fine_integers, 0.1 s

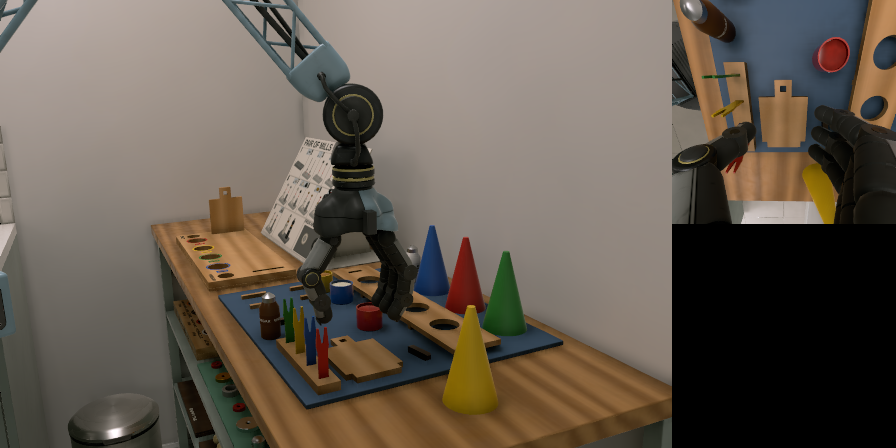R 569 -334 93, 0 1 -100, 90 -44 -1, 75, tips 0 -50 176, 30 49 178, 0 48 178, -30 48 178. Base. Camera -74 -921 411, 70 68 -22, 69 -72 -4
56850,-33375,9271,-26584,-16525,-77,7497,0,-5017,17570,3034,4851,17840,0,4810,17816,-3034,4781,17783,0,0,0

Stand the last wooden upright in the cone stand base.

56858,-33281,8957,-26587,-16531,-53,7268,0,-4817,17570,3034,4651,17841,0,4610,17816,-3034,4581,17783,-14,0,0
